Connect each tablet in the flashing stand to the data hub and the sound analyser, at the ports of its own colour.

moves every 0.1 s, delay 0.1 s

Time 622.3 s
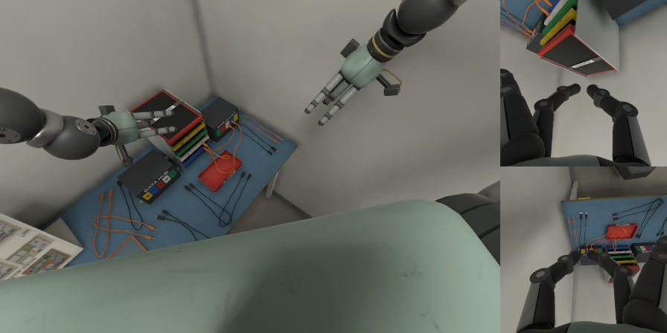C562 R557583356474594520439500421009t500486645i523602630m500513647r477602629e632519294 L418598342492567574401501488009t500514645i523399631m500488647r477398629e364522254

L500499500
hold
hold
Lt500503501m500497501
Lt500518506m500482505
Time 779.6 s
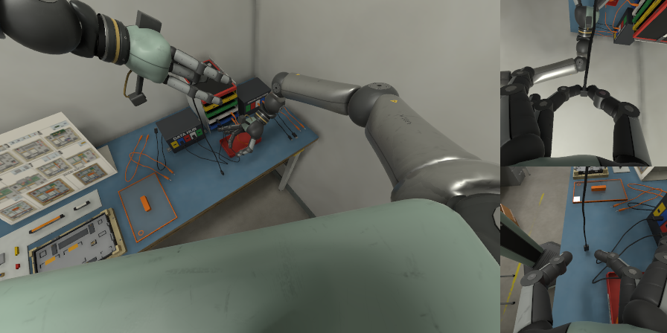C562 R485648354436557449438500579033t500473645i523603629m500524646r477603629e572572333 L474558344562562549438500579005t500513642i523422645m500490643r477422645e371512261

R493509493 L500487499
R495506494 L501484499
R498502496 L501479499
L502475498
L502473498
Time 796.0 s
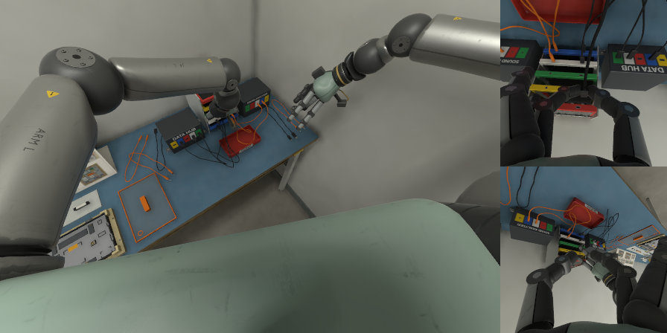C562 R542608377440578516474500403018t500481645i523603629m500517647r477602629e627533303 L467636392470580551415502448005t500514643i523422645m500491643r477422645e435545314

R504496499 L497527512
R502498499 L495526509
L495520506
L495513503
L497505501
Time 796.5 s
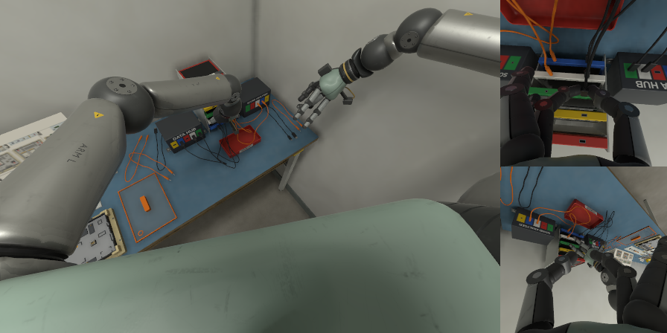C562 R545606376440578515476500403018t500481645i523603629m500517647r477602629e629533302 L466651399470580552415502447005t500514643i523422645m500491643r477422645e443556314

L499501499
hold
hold
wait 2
R498499498 L498499498
R497499498 L496499497
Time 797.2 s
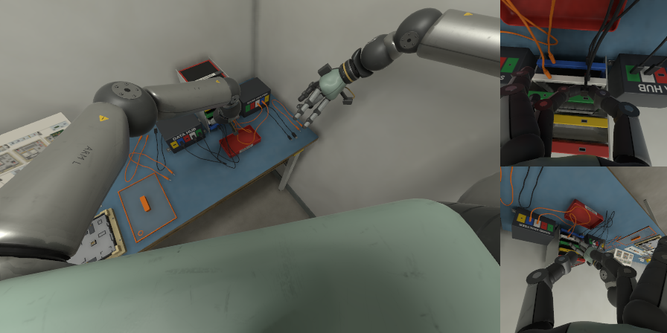C562 R545606377440578515476500403018t500481645i523603629m500517647r477602629e629533302 L466652400470580552415503447005t500514643i523422645m500491643r477422645e443558313

R497499498
hold
hold
hold
L498498500
L496498502500499499500
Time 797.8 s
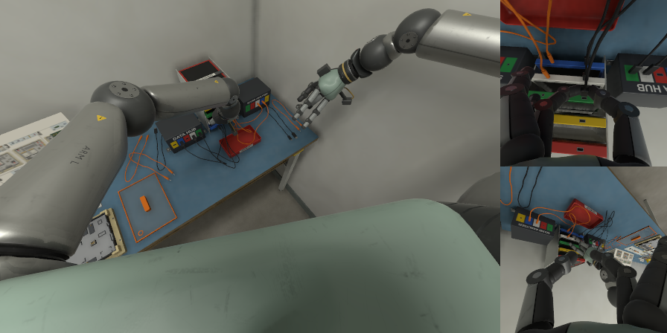C562 R544607376440578515476500403018t500481645i523603629m500517647r477602629e628533302 L465652399470580552415503447005t500514643i523422645m500491643r477422645e442558314

L496498504
L496498503
L496498502
L496499502
L496500502
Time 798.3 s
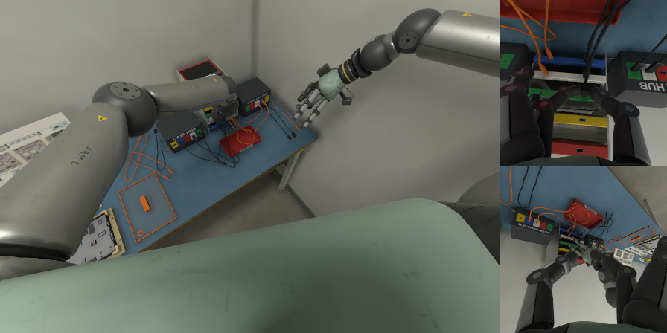C562 R544607376440578515476500403018t500481645i523603629m500517647r477602629e628533302 L464652402471581552416503447005t500514643i523422645m500491643r477422645e443558313

L497501502
L497501502
L497500501
L496499501
L495498502
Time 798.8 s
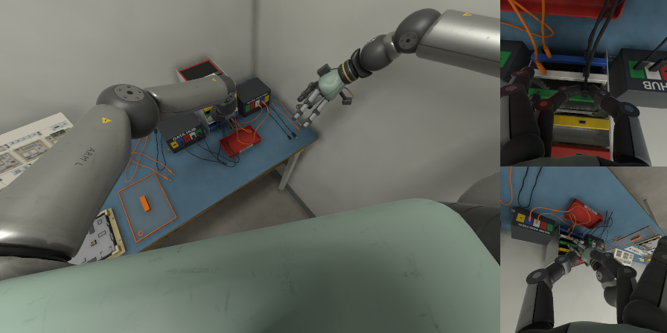C562 R544607376440578515476500403018t500481645i523603629m500517647r477602629e628533302 L463653403471581551416503447005t500514643i523422645m500491643r477422645e444559313

L495498501
L495498502
L495498502
hold
hold
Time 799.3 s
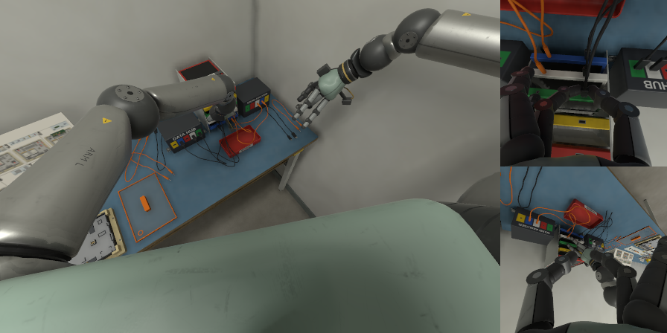C562 R544606377440578515476500403018t500481645i523603629m500517647r477602629e628533303 L462653404471581551415503447005t500514643i523422645m500491643r477422645e443559314

hold
L494498503
L492498505
L491497506
L491497506
L490497506
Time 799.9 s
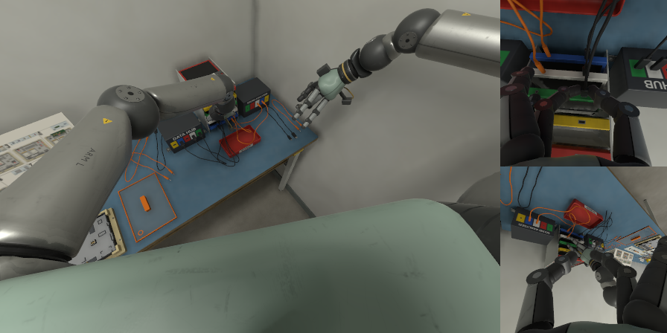C562 R544606377440578515476500403018t500481645i523603629m500517647r477602629e628533303 L461653405471581551415503447005t500514643i523422645m500491643r477422645e443559314

L491498505
L490498506
L489498506
Lt500466477m500546461
hold
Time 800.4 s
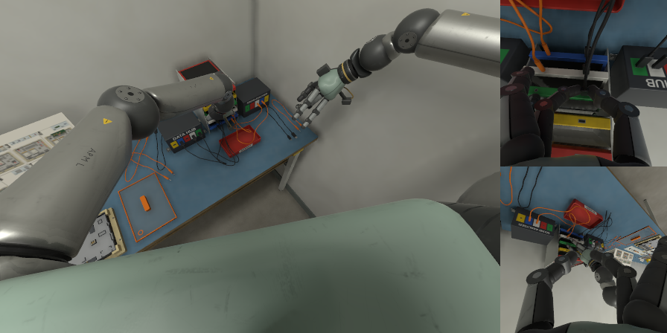C562 R544606377440578515476500403018t500481645i523603629m500517647r477602629e627533303 L461653406472581551415504447005t500514643i523422645m500491643r477422645e443560314

hold
L493498503
L496498501t500469480i500501501m500544464
L497498501t500473485i500503501m500539472r500503501
L497497500t500478489i500504502m500533479r500504502
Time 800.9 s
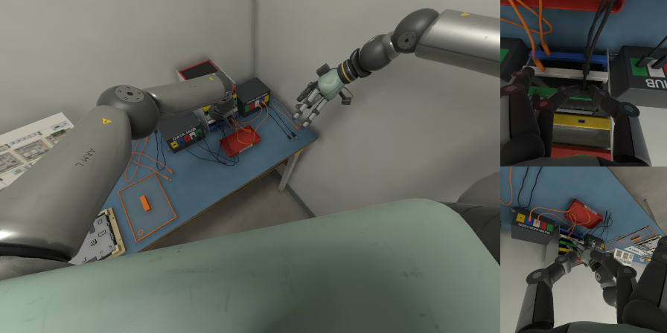C562 R544607377440578515476500403018t500481645i523603629m500517647r477602629e628533303 L461653406472581552415504447005t500513642i523422645m500490644r477422645e443560314

L499492497t500483493i500505502m500526486r500505502
L501484494t500489496m500518492r500505502e500489502
L504475489t500493498i500501500m500511496r500502500e498479503
R499498497501499500500 L508468484t500496499i500498499m500508497r500499499e492478502
L508465481t500507503i500472483m500488505r500471483e492479501
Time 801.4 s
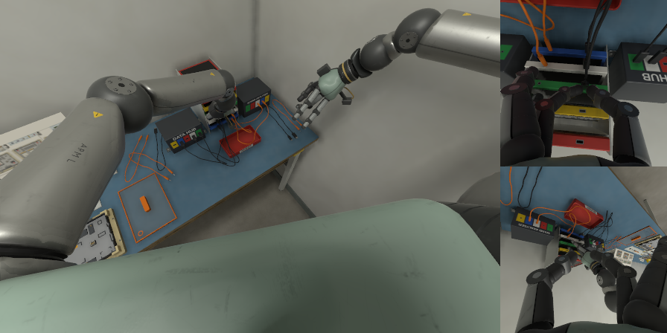C562 R544607376440578515476499403018t500481645i523603629m500517647r477602629e629533301 L463647403471581552415503447000t500510642i523427647m500497642r477427647e442554313

R499499497500500500500 L507466481500500501500e494478502
L504471485r500478486
L500485493i500490492m500495501r500491493
L498497498i500496497
hold
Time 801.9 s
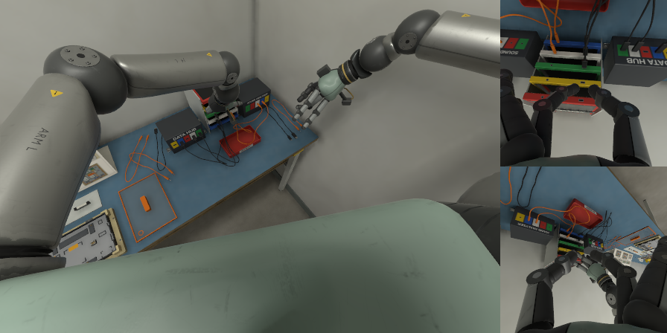C562 R544607376439578515476500403018t500481645i523603629m500517647r477602629e628533302 L466632396470580552415503447013t500517645i523400631m500485647r477399631e436544314

hold
hold
hold
L500498498
L502494496
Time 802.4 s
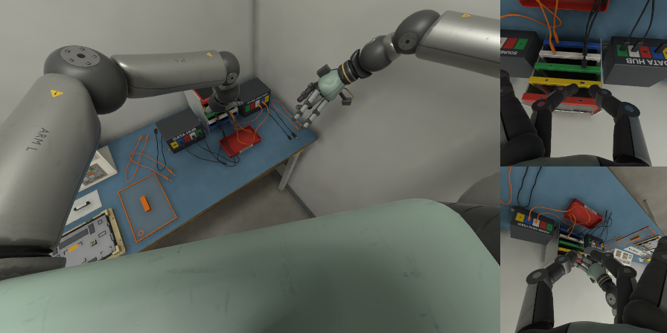C562 R544607376439578515476500403018t500481645i523603629m500517647r477602629e628533302 L466633396470580552415503447015t500517645i523398629m500484647r477397629e436544314

L503488493
L499480490500501500500
L493474487
L489468484
L488465483e484472494
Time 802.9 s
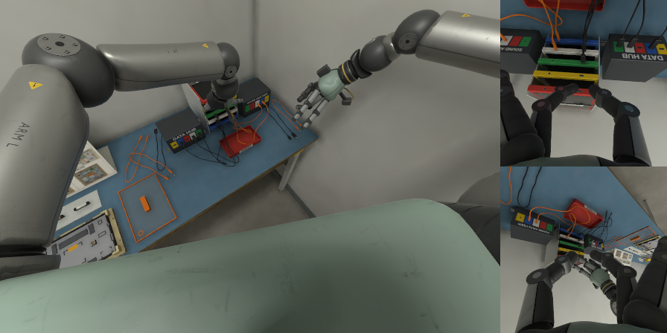C562 R544607376439578515476500403018t500481645i523603629m500517647r477602629e628533302 L465625392470580552415503448015t500517645i523398629m500484647r477397629e432538313

L490468485e490468493
L492474487e496472494
L494481490e497478494
L495488494e499486496
L496494497e501493498
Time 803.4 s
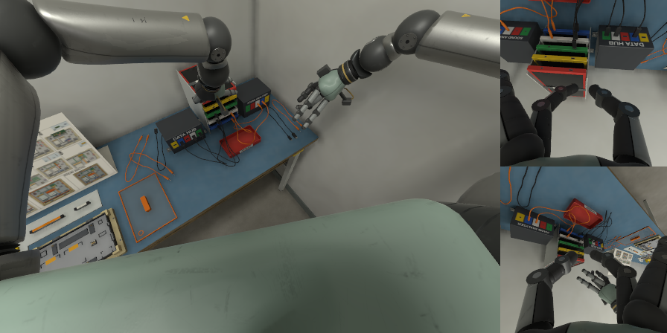C562 R544607376439578515476500403018t500481645i523603629m500517647r477602629e629533302 L461610385470580552415503448015t500517645i523398629m500484647r477397629e426523310

L498498498
hold
hold
Rt500499500 L500499498500500499500
Rt500492503m500508502
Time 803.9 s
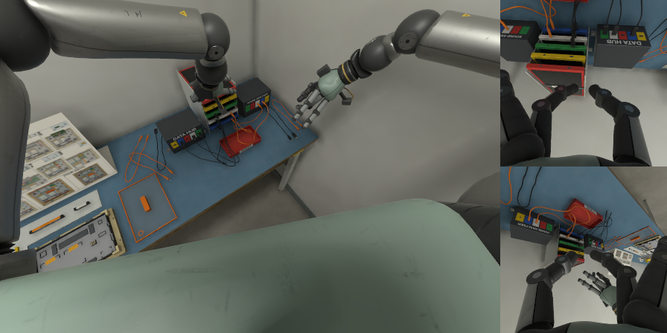C562 R544607376439578515476500403018t500481645i523603629m500517647r477602629e628533302 L460608385470580552415502447015t500517645i523398629m500484647r477397629e426521309

Rt500473506m500526505
Rt500457504m500545503
Rt500452498m500548498
Rt500464495m500534495
Rt500477494
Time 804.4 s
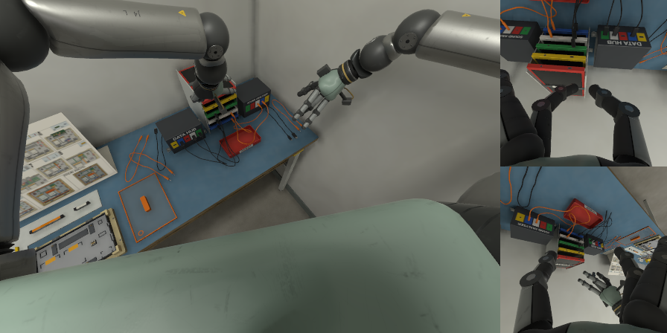C562 R544607376439578515476500403105t500440650i523603629m500563650r477602629e629533302 L460608385471580552415503447015t500517645i523398629m500484647r477397629e426521309

Rt500489496
hold
Rm500501499
R499503499e498504503 L499503498e502506501
R499511499e498511503 L499511498e502513501
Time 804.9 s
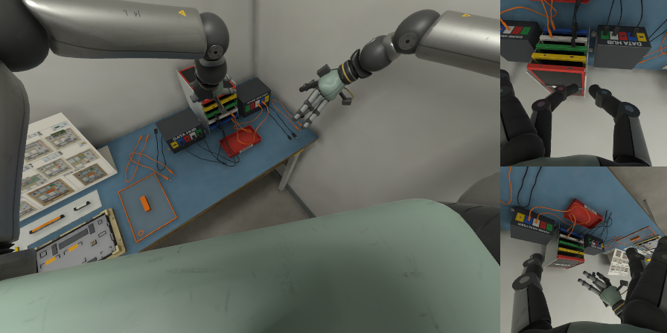C562 R544607376439578515476500403126t500426645i523603629m500573647r477602629e628533302 L460608385471580552415503447015t500517645i523398629m500484647r477397629e426521309

R499518498e498518503 L499518499e503520501
R499523499e498522503 L499523499e503525502
R499524499e498522503 L499524499e502526502
R499523498e498521503 L499523498e502525501
R499520498e498521502 L499520498e502523501
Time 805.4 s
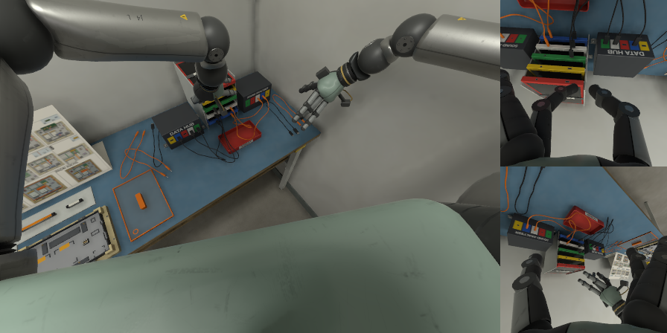C562 R544609376439578515476500403126t500425645i523603629m500574647r477602629e628532303 L460610385471580552415503447015t500517645i523398629m500484647r477397629e426521310

R499520498e498522502 L499520498e502523501
R499519498e498521502 L499519499e502522501
R499518499e498521502 L499519499e502522501
R499515499e499520502 L499515498e502520500
R499508499e499513502 L499508498e501514500
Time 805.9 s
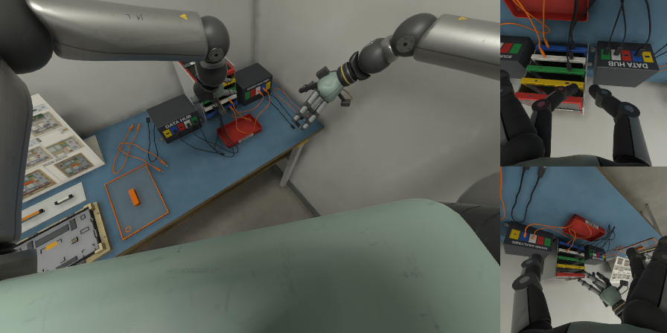C562 R544608376439578515476500403126t500425645i523603629m500574647r477602629e628532303 L460610385471580552415503447015t500517645i523398629m500484647r477397629e426521310

Le502506501
hold
hold
R500500498
Rt500501500m500499500
R500502502498503499500t500504500m500496500 Lt500504500m500496500
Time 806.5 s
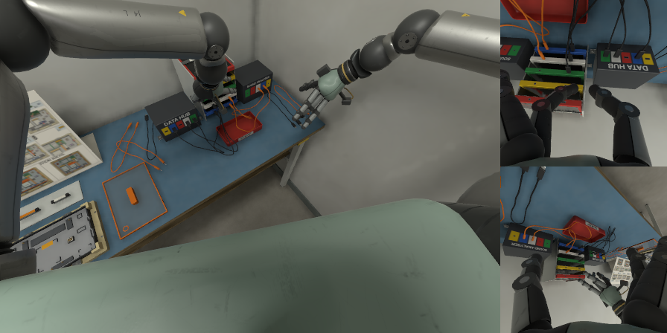C562 R544607376439578515476500403126t500425645i523603629m500574647r477602629e628533302 L460608385471580552415503447015t500517645i523398629m500484647r477397629e426521310

R501505507496507497500t500508500m500493500 Lt500507500m500493500
R502510513493512494500t500510500m500490500 Lt500509500m500491500
R503515520489518491500t500511500m500490500
R504520526487524488500t500509500m500489500
R505523531487529487500t500508500m500489500
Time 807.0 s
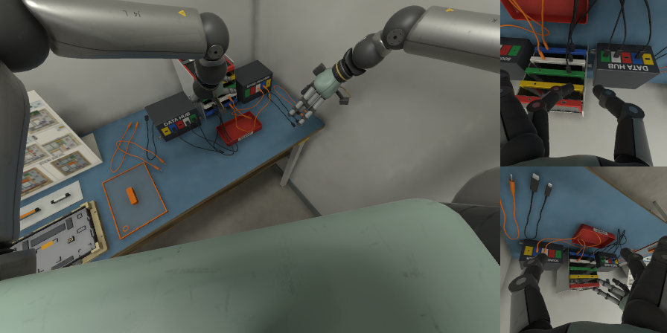C562 R546612383449585515459492409110t500435645i523603629m500563647r477602629e622531309 L460608385471580552415503447030t500524645i523398629m500477647r477397629e426521310

R505527533488532487500t500506500m500489500
R504530533491532486500t500506500m500489500e449502538
R502533528494526488500t500506500m500489497e450507533
R499534522496519492500t500507499m500488492
R497535515498511496500t500508499m500488488
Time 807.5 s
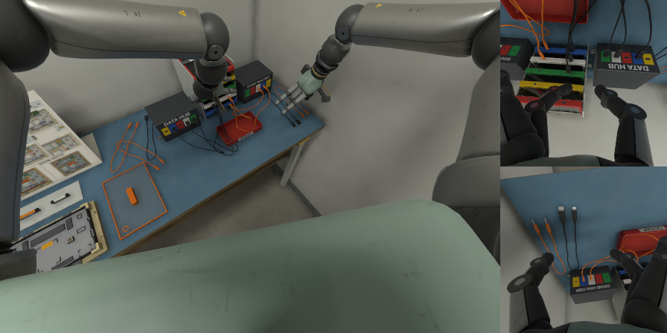C562 R549628400480597516416492446085t500444646i523603629m500547646r477602629e599531327 L461608384471580552415503447034t500526645i523398629m500475647r477397629e426521309

R495536510500505498500t500509499m500489487
R494536508t500509496m500490491
R493532507t500509493m500490495
R494526505t500509490m500490498
R495519502t500510487m500490499
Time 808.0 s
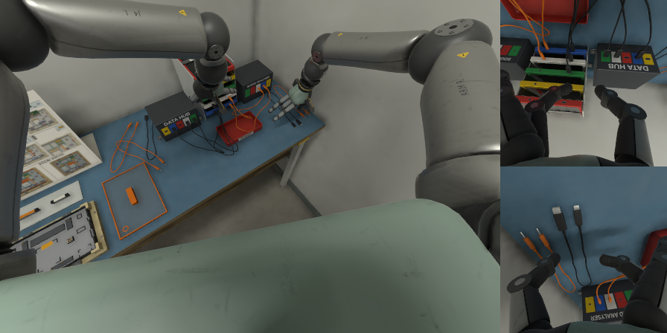C562 R546648407486598516410494456055t500456642i523603629m500529631r477602629e586543334 L461608384471580552415503447034t500526645i523398629m500475647r477397629e426521309

R497509501t500510490m500490500
R499502499t500509493m500495500
Rt500508497m500495500
Rt500507500m500496500
Rt500506501
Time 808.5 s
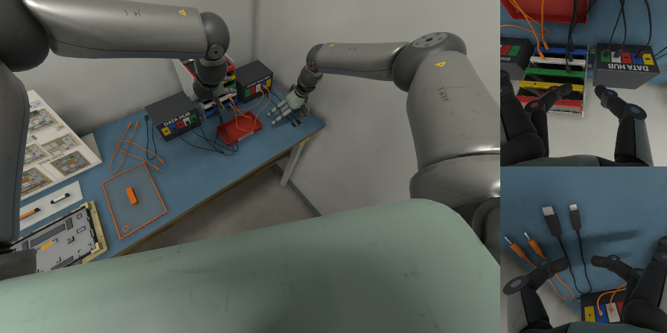C562 R545654408486598516410494456029t500471628i523603629m500517631r477602629e584547335 L461608384471580552415503447034t500526645i523398629m500475647r477397629e426521309

Rt500508501
Rt500505500
Rt500505500
Rt500505500
R499499499t500505500
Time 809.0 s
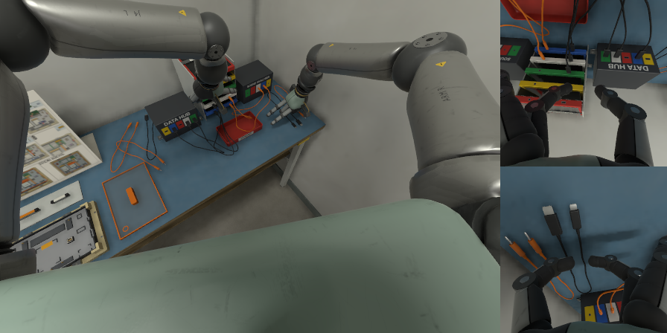C562 R545654408486598516410494456018t500479629i523603629m500514631r477602629e584547335 L461608384471580552415503447034t500526645i523398629m500475647r477397629e426521309

R499500501t500502499m500497499
R498502502500499499500t500500499m500501500
R497502502t500501500m500501500
R497502502t500502500
R498501502500499500500
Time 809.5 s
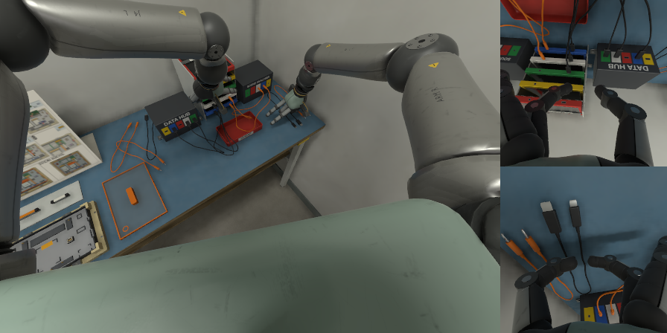C562 R545655409486598516411495455014t500482629i523603629m500514630r477602629e581548335 L461608384471580552415503447034t500526645i523398629m500475647r477397629e426521309

R498501502
R498501503
R498502503501499500500
R497502503
R497501502
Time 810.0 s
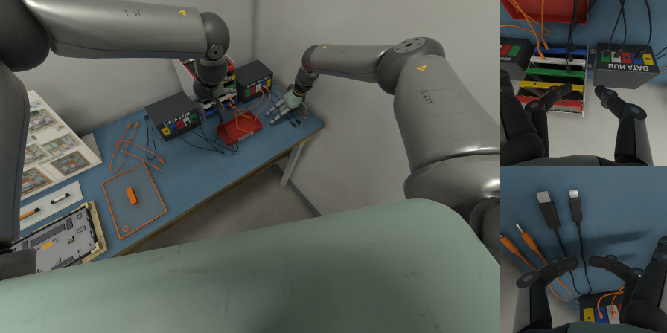C562 R544656412486598516412495454013t500484629i523603629m500515631r477602629e578550336 L461608384471580552415503447034t500526645i523398629m500475647r477397629e426521309

R498501502500499500500
R498502502
R498502500
R499503498
R500503498
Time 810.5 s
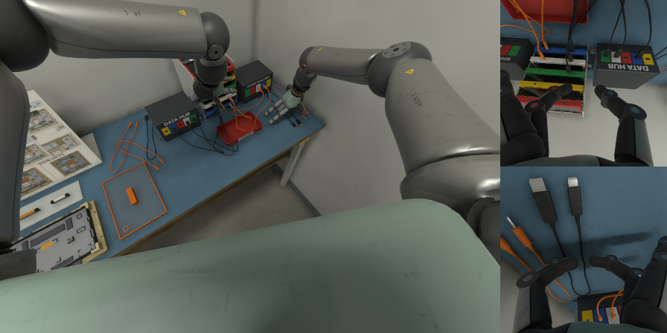C562 R543658414485598516412495453013t500484629i523603629m500515631r477602629e574552337 L461608384471580552415503447034t500526645i523398629m500475647r477397629e426521309

R500503498
R500503498
R499503498
R499503499
R499503498
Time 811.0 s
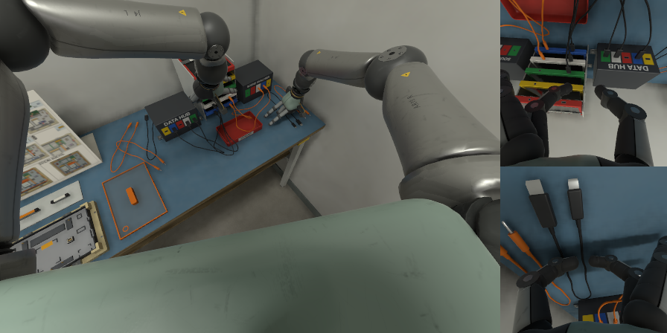C562 R543660413485598516412495453013t500484629i523603629m500515631r477602629e574554337 L461608384471580552415503447034t500526645i523398629m500475647r477397629e426521309

R500503498
R500503498
R499498498
hold
hold
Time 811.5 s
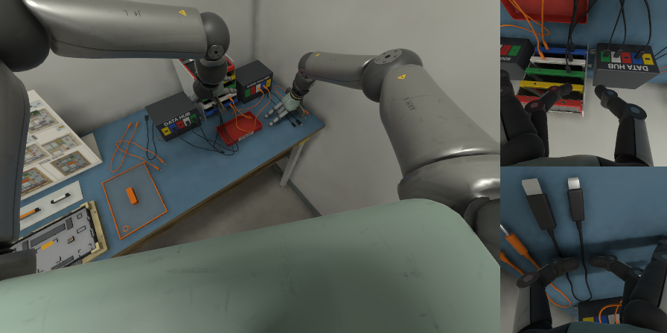C562 R543662414486598516412495453012t500485628i523603629m500515631r477602629e573555337 L461608384471580552415503447034t500526645i523398629m500475647r477397629e426521310

hold
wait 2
Rt500503500m500497500
Rt500505500m500495500
hold
Rt500504500m500495500
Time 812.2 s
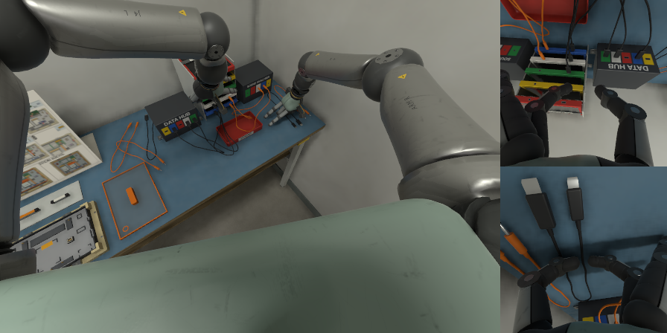C562 R543661414485598516412495453009t500486629i523603629m500513631r477602629e573555337 L461608384471580552415503447034t500526645i523398629m500475647r477397629e426521309

Rt500503500m500495500
Rt500503500m500495500
Rt500504500m500495500
R500499498t500504500m500495500
R499500498t500504500m500495500
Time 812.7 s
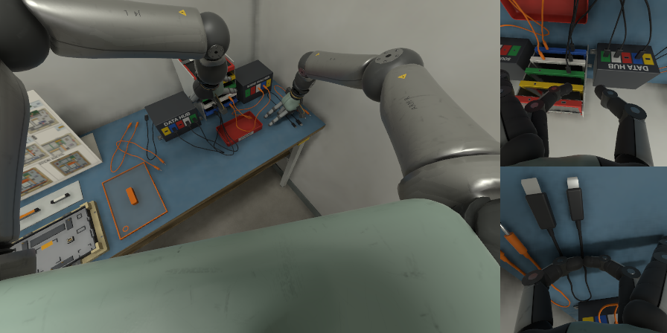C562 R543661414485598516412495453000t500491629i523603629m500506631r477602629e573555337 L461608384471580552415503447034t500526645i523398629m500475647r477397629e426521309

R499500498t500500499m500499499
Rt500502498i500499501m500495497r500499501
Rt500505497i500496503m500492495r500495504
Rt500506496i500494505m500490494r500494505
R500498498i500494505r500494505
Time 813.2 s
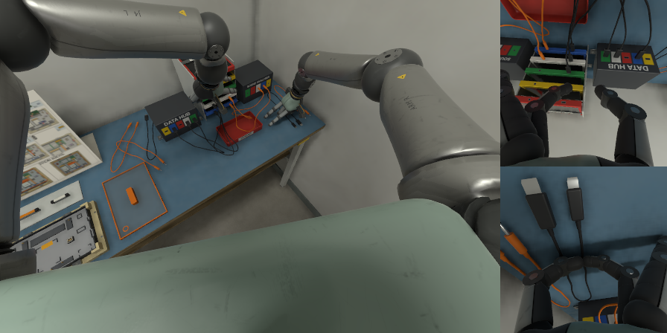C562 R543661414485598516412495453000t500491629i523600631m500505631r477600631e573555337 L461608384471580552415503447034t500526645i523398629m500475647r477397629e426521309

R499493498i500494505r500494505
R499489498i500494505r500493505
R499487496t500505497i500494505m500491495r500493505
R499486492t500504498i500494504m500494497r500493504
R498483487t500503498i500498501r500493504
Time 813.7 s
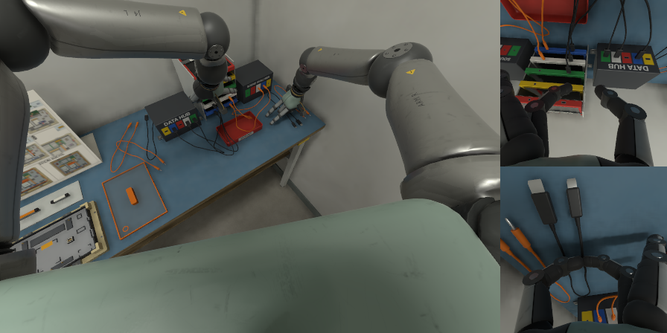C562 R543657413485598516412495453000t500491629i523593638m500505632r477591638e575552336 L461608384471580552415503447034t500526645i523398629m500475647r477397629e426521309

R496479482r500496503
R495476478i500500499r500499501
R495475477i500498501r500501499
R496475478i500497502r500501499 L498499498
R495473480i500498501 L497498497500501500500
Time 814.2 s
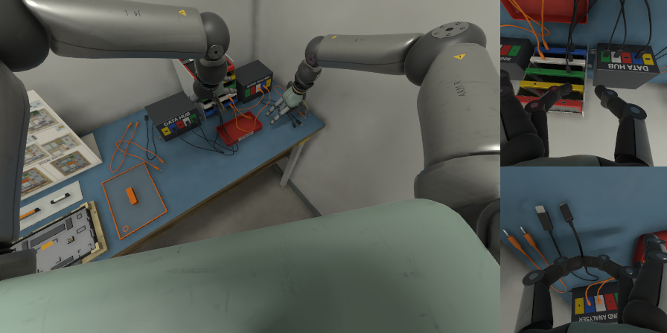C562 R541646403486598517412495453000t500491630i523589639m500505632r477586641e587543334 L461608384471580552415503447034t500526645i523398629m500475647r477397629e426521309

R496472482500500500500 L496497495500502500500
R496469483501500501500r500501499e512481493 L494496493500502500500
R496465485502500501500e513482492 L491495491500503500500
R496461488503500502500i500501500e513482491 L488493489501505500500
R497459491504500502500 L485491486501506500500
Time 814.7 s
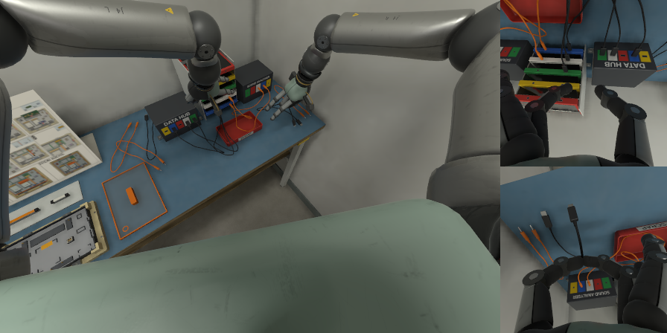C562 R539629395484597519412495452000t500491630i523587640m500505632r477587640e596534329 L458607381473580553413503451034t500526645i523398629m500475647r477397629e422519308

R498456493505500502500 L482490484500507500500
R499456495505500502500 L482490484500507499500
R499455497505500502500 L481489483501507500500
R498456496505500502500 L481490483501507500500
R498456496505501502500 L482490484500507500500
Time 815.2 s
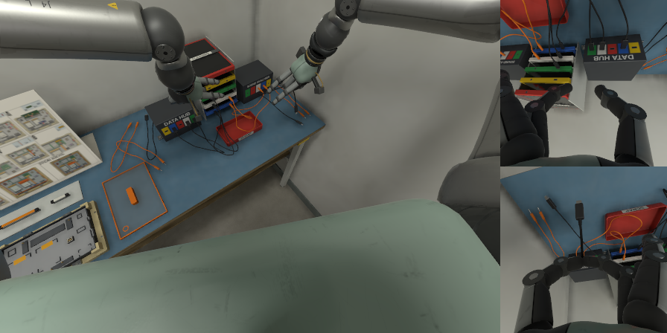C562 R539605393480594528412496452000t500491630i523588640m500505632r477588640e605525322 L449601373480580557407503463034t500526645i523398629m500475647r477397629e406515300

R498456496505500502500e505484490 L481489484500507500500e472494480
R499456496505500502500e505483490 L481490483501507500500
R499456496505500502500e504486491 L482490483501507500500
R498456496505500502500e503487492 L482490483501507501500
R498456497505500502500e503488492 L482490484501507501500
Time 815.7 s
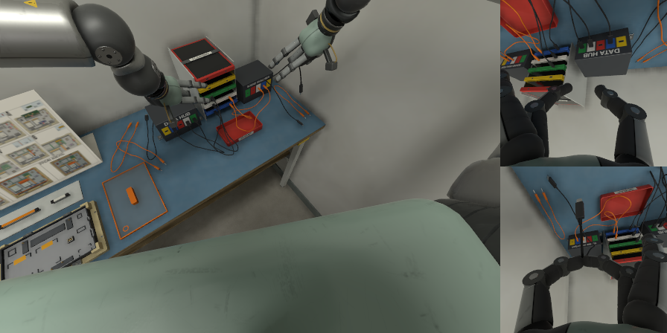C562 R538581392476590538412497452000t500491630i523588640m500505632r477588640e610516316 L440596365488579560403504477034t500526645i523398629m500475647r477397629e390513288

R499456497505500502500e502487492 L481490483501508500500
R499456496505500502500e501487492 L481489483501508500500
R498457496505500502500e501487492 L482490483502507500500
R498456496506500502500 L482490484502507501500
R499456496506501502500e499484490 L482490484502507501500
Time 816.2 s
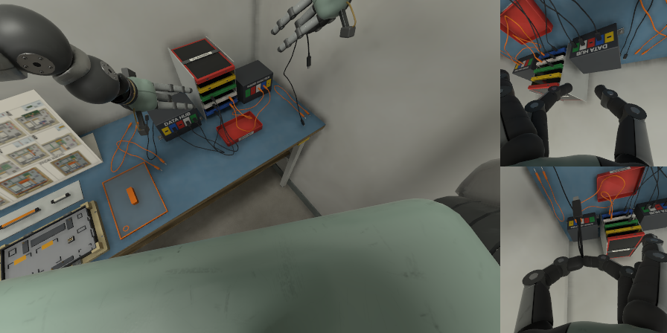C562 R538558391472584546412498452000t500491630i523588640m500505632r477588640e613510311 L430591356497577564400503491034t500526645i523398629m500475647r477397629e375514272

R500456496505501502500e497480488 L482489483502507501500
R499456496505500502500e497481489 L482489483501507501500
R499455497506500502500e497484491 L482490483501507500500
R499457497505500502500e496482488 L482491484502507500500
R499457496505500502500e494481487 L482490484502506501500
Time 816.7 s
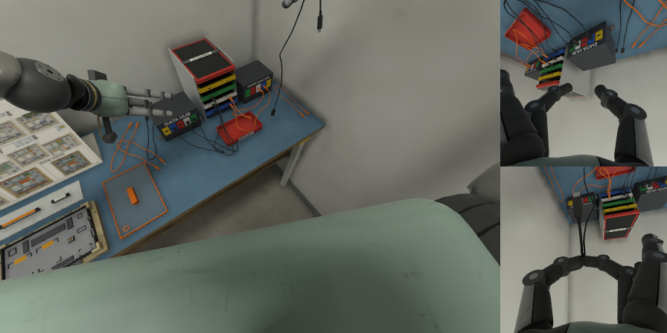C562 R537533390469578555412499452000t500491630i523588640m500505632r477588640e612500305 L421586348505575566400502505034t500526645i523398629m500475647r477397629e364520253

R500458496505501502500e495485490 L483490484502506501500
R500463497505501502500e495489494 L485491486502506501500
R500469498504500502500e495491496 L488492489502505501500
R500479498503500501500 L492495492501503500500
R501487499 L496497495500502500500
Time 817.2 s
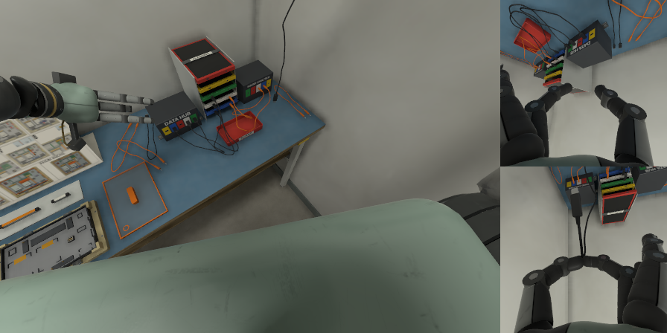C562 R537513389467572561412500452000t500491630i523588640m500505632r477588640e610492300 L413581341511573568401500515034t500526645i523398629m500475647r477397629e359529236

R501495499501500500500
R501499499 L500499499
hold
hold
hold
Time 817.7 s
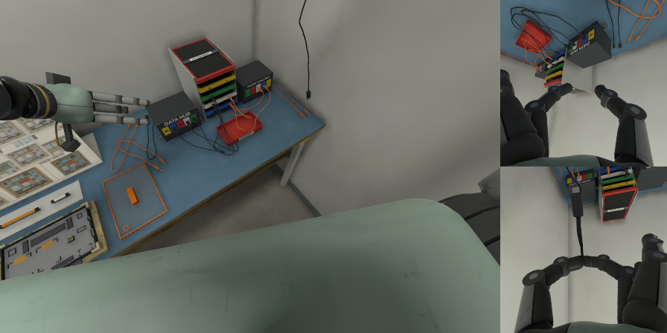C562 R536512389467571562412500452000t500491630i523588640m500505632r477588640e610491299 L412581340512573567401500517034t500526645i523398629m500475647r477397629e358531233

R501499498
R502499498 L502499499
hold
L502499499
hold
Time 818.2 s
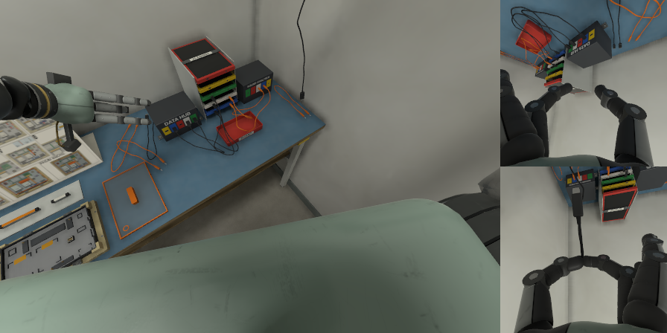C562 R537512389467571562412500452000t500491630i523588640m500505632r477588640e610491299 L412581340512573567401500517034t500526645i523398629m500475647r477397629e358531233

hold
hold
hold
hold
hold
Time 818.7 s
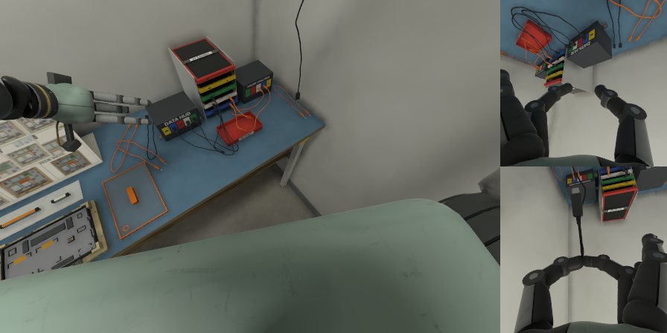C562 R537512389467571562412500452000t500491630i523588640m500505632r477588640e610491299 L412581340512573567401500517034t500526645i523398629m500475647r477397629e358531233

hold
hold
hold
hold
hold
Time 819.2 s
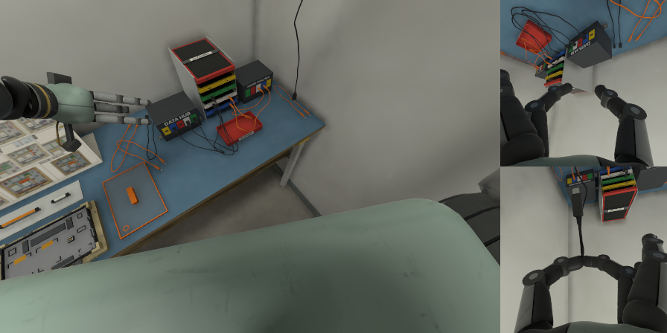C562 R537512389467571562412500452000t500491630i523588640m500505632r477588640e610491299 L412581340512573567401500517034t500526645i523398629m500475647r477397629e358531233

hold
hold
hold
hold
hold
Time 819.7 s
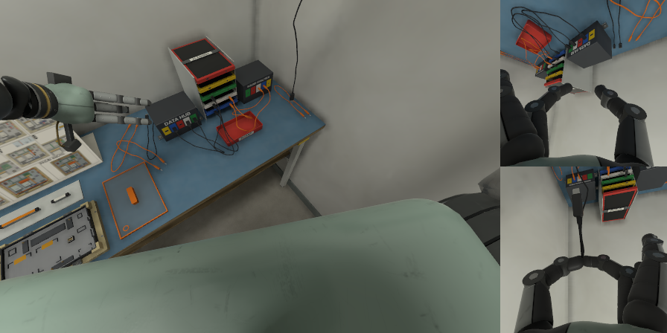C562 R537512389467571562412500452000t500491630i523588640m500505632r477588640e610491299 L412581340512573567401500517034t500526645i523398629m500475647r477397629e358531233

hold
hold
hold
hold
hold
